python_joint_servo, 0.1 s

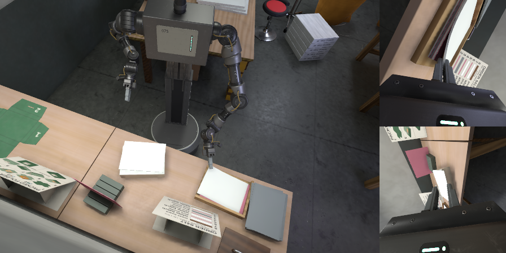R joints -50 30 -24 134 35 -19 -83, 257 -299 207, 87 0 -50, -50 0 -87, 22. L joints 30 27 -91 66 45 -44 -16, 593 297 62, 86 22 -46, 43 18 89, 4. Torso joints 939. Base. Camera 1125 110 1386, -52 1 -85, -10 99 8
right.servo_j([-0.881, 0.525, -0.426, 2.330, 0.612, -0.325, -1.442])
right.gripper.move(0.022)
left.servo_j([0.529, 0.479, -1.584, 1.153, 0.792, -0.764, -0.281])
left.gripper.move(0.004)
torso.move(0.939)
base.move(0.000, 0.000, 0.000)

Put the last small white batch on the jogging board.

left.servo_j([0.535, 0.464, -1.563, 1.125, 0.773, -0.774, -0.267])
left.gripper.move(0.000)
